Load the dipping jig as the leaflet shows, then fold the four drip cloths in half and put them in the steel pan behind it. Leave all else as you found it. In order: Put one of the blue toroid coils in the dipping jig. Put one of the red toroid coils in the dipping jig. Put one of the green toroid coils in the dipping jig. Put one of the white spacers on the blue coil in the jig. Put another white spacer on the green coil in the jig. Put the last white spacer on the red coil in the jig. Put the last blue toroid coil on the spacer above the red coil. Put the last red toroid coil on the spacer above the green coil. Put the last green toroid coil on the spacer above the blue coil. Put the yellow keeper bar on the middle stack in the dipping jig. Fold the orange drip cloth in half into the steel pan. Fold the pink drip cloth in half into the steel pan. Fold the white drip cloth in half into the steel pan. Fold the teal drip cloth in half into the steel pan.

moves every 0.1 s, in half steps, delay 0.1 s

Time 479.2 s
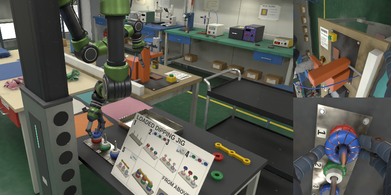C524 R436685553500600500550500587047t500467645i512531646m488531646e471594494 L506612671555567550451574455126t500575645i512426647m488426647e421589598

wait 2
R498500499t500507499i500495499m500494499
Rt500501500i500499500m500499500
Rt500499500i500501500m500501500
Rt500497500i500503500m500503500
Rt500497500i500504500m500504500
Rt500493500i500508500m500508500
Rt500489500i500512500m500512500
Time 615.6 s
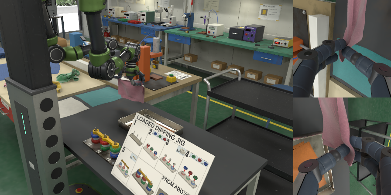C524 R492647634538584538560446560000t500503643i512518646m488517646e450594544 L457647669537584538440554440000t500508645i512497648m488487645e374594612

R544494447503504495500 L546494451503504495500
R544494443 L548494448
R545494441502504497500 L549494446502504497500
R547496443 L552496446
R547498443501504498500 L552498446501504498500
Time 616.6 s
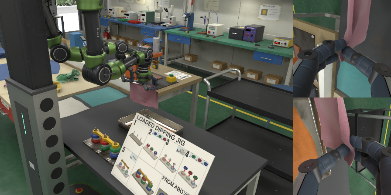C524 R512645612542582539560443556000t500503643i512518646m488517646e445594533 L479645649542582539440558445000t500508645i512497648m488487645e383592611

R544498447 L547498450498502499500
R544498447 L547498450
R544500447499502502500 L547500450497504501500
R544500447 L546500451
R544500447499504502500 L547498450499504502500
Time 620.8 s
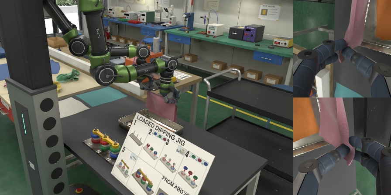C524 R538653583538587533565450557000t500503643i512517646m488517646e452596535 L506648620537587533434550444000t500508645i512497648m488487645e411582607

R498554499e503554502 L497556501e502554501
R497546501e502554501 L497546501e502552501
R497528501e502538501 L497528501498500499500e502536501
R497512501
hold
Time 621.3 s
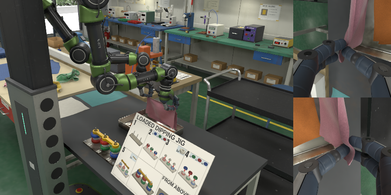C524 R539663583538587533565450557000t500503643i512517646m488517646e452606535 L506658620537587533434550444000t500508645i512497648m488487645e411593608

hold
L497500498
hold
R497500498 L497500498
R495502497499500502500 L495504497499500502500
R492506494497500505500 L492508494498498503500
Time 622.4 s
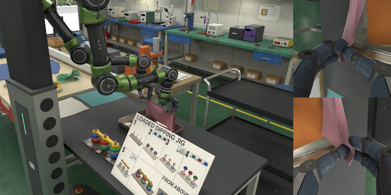C524 R537667581533589530567455559000t500503643i512517646m488517646e453607536 L504662618533589530433545441000t500508645i512497648m488487645e412593607

R476530481492498509500 L475534480492500509500
R476528481493498507500 L474534477492500509500
R476528481493498507500 L474534477493500507500
R476528481493500507500 L476534479493498507500
R476526481495500507500 L475532480
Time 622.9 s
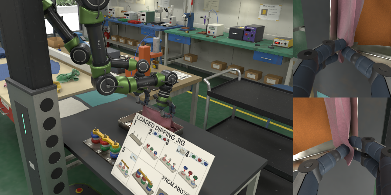C524 R533673577527593525569463562000t500503643i512517646m488517646e452607536 L500669614527593525431537438000t500508645i512497648m488487645e412593607

R478524482497500505500 L476528481497498505500
R481520485498498503500 L480524484
R486514488 L485518487496500502500
R488510492 L487514491
hold
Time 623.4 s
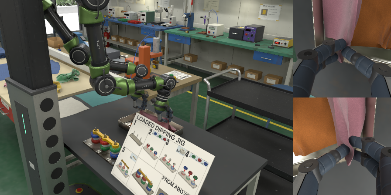C524 R529678574524594523570467564000t500503643i512517646m488517646e451607535 L496675610524594523430533436000t500508645i512497648m488487645e411593606

L494502498500500500500
hold
hold
R497498498 L496500499
R495500497497500501500 L494502498500498500500
R493502495 L492504497
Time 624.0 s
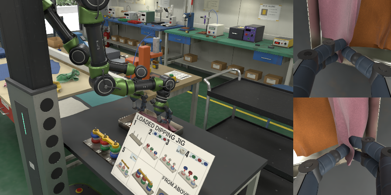C524 R528679573524594523570467564000t500503643i512517646m488517646e450607534 L495676609524595522430532436000t500508645i512497648m488487645e411594606

R492506494496500502500 L491506496499498502500
R490506493 L490508493
R488506492 L490508493499500502500
R488506492497500501500 L490508493499500502500
R490506493 L488508492
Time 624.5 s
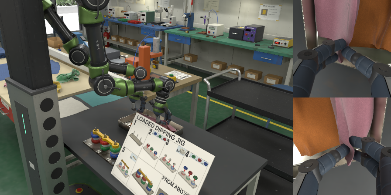C524 R527680572523595521570469565000t500503643i512517646m488517646e450607534 L494678608523595522430531435000t500508645i512497648m488487645e410594606

R490506493499500502500 L488508492497500501500
R490506493499500502500 L488508492497500501500
R488506492499500502500 L488508492
R488506492 L488508492499500502500
R488506492499500502500 L488508492498500503500
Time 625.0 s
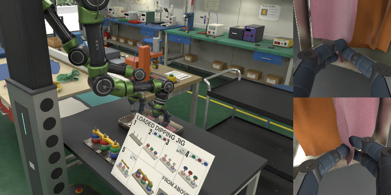C524 R525682570522596520570471565000t500503643i512517646m488517646e449607534 L492680607522595520430530435000t500508645i512497648m488487645e410594606

R490506493499500502500 L488508492
R490506493498500503500 L488508492
R490506493 L490508493499500502500
R488506492 L488508492
R488506492497500501500 L488506492
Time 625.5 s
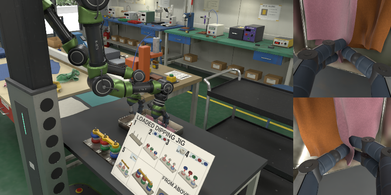C524 R523683569520596519571473565000t500503643i512517646m488517646e448607533 L490682605520596519430528435000t500508645i512497648m488487645e409594605

R488506492 L488508492499500502500
R488506492 L488508492
R488506492499500502500 L488508492497500501500
R490506493 L488508492
R490506493499500502500 L488508492497500501500
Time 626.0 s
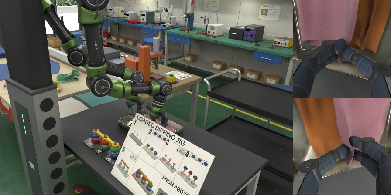C524 R521685567519597517571474566000t500503643i512517646m488517646e447607533 L488684603519596518429527434000t500508645i512497648m488487645e409595605

R490506493 L488508492
R490506493 L488508492499500502500
R491506492499498502500 L488508492
R491506492 L490508493499498502500
R488506492 L490508493
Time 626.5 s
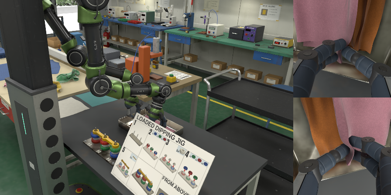C524 R520687566518597517571475566000t500503643i512517646m488517646e446607532 L486686602518597518429525434000t500508645i512497648m488487645e408595605

R490504493 L490508493
R488504492497500501500 L488508492
R490504493 L488508492499500502500
R488506492 L488508492
R488506492 L488508492
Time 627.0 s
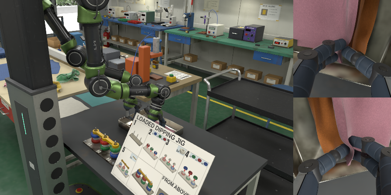C524 R518688564518597516571476567000t500503643i512517646m488517646e445607532 L484688600517597517430524433000t500508645i512497648m488487645e407595604

R488508492 L488508492
R490508493499500502500 L488508492
R490508493 L490508490
R490508493 L488508492499500502500
R490508493 L490508493
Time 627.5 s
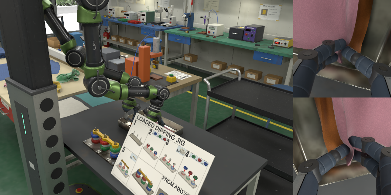C524 R517690563517597515571477567000t500503643i512517646m488517646e444607532 L483690599517597517429524433000t500508645i512497648m488487645e407596604

R490508493 L492508494
L493506495
R495502497
hold
hold
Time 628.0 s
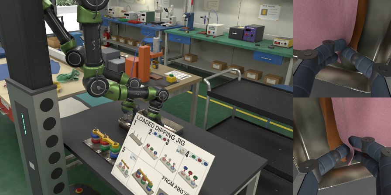C524 R515692562517597515571477567000t500503643i512517646m488517646e443607531 L482692597516597516429523433000t500508645i512497648m488487645e407596603

hold
Rt500501499i500498499m500495499 Lt500494498i500506497m500499500
Rt500490501i500501500m500499499 Lt500503499i500496498m500496500
Rt500479502i500503500m500503500 Lt500512500i500484500m500493501
Rt500477502i500505501m500506501 Lt500515501i500482500m500492502
Rt500483501 Lt500513501i500484500
Li500492500
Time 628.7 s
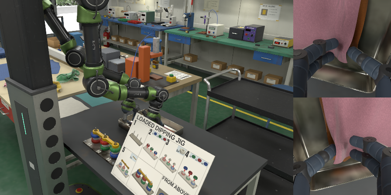C524 R515692562517597515571477567020t500483645i512520646m488520646e443607531 L482692598516597516429523433020t500519645i512483647m488480646e407596603

Lt500502500m500499500
Li500499500
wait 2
R496494499 L497492498498500499500
R496488499 L497486498
R496478499503500499500 L496478499499500497500
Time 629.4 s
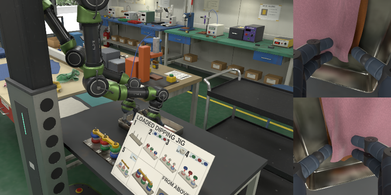C524 R515691562517597515571477567027t500477645i512522646m488522647e443607531 L482691597516597516429523433028t500523646i512478647m488478647e407596603

R497470498504500498500 L494472498502500497500
R497462498505500496500 L494464498503500495500
R494456498505500493500 L496456499505500493500
R496452502506500492500 L495452504507500493500
R497452505508500491500 L495450507508500491500
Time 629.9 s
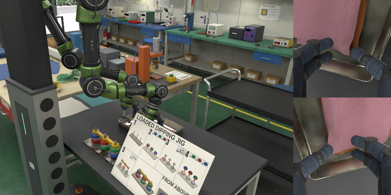C524 R515685561519597518570474566027t500477645i512522646m488522647e440607530 L481685597519597518430526433028t500523646i512478647m488478647e401598603

R497456508510500490500 L495456507508500491500
R496462509508500491500 L496462509508500491500
R496470509507500493500 L497470508507500493500
R497476508506500495500 L498478506506500495500
L498488503
